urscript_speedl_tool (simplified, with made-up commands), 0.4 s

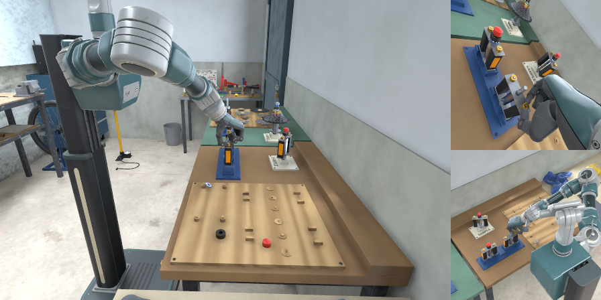R 15 335 843, 0 100 0, 81 0 58, 2, tips 17 33 107, 18 58 108, 7 43 74, -10 40 66, -22 39 59. Base. Camera 440, 0 38 92, 100 -1 0

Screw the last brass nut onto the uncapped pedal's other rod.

speedl(in_tool([0.001, -0.003, 0.001, 0.00, 0.00, 2.05]), a=5)
rq_move(255)
set_thumb([0.001, 0.021, -0.008])
set_index([0.003, -0.017, -0.008])
set_middle([0.000, 0.000, -0.011])
set_ring([0.000, 0.000, -0.008])
set_little([0.002, 0.003, -0.007])
set_base([0.000, 0.000, 0.000])
